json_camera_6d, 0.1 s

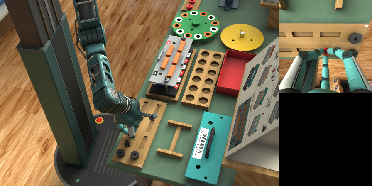R -32 140 1335, 7 67 74, -76 52 -40, 12, tips 0 -13 152, 13 7 152, -13 8 152. Base. Camera 1114, -8 -67 -74
{"arm": {"position": [-0.032, 0.140, 1.335], "rotation": [0.648, 0.531, -0.546, -0.758, 0.517, -0.397], "gripper": 0.012, "thumb": [0.000, -0.013, 0.152], "index": [0.013, 0.007, 0.152], "middle": [-0.013, 0.008, 0.152]}, "base": [0.000, 0.000, 0.000]}

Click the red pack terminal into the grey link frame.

{"arm": {"position": [-0.032, 0.140, 1.335], "rotation": [0.648, 0.531, -0.546, -0.758, 0.517, -0.397], "gripper": 0.004, "thumb": [0.000, -0.010, 0.152], "index": [0.010, 0.006, 0.152], "middle": [-0.010, 0.006, 0.152]}, "base": [0.000, 0.000, 0.000]}
